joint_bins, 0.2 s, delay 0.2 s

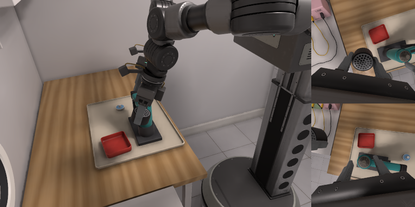R joints 108 5 -119 99 -49 -12 -24, 589 1 1016, 43 22 -88, 45 -89 0, 60. L joints 106 22 -113 95 -62 -4 137, 623 160 1025, 33 -6 -94, -42 -91 -9, 57. Torso joints 787. Base. Camera 690 741 1443, -16 -82 -55, -97 23 -6

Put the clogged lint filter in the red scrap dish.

126 126 122 128 134 125 129 73 128 128 128 128 128 128 128 109 128 128 128 128
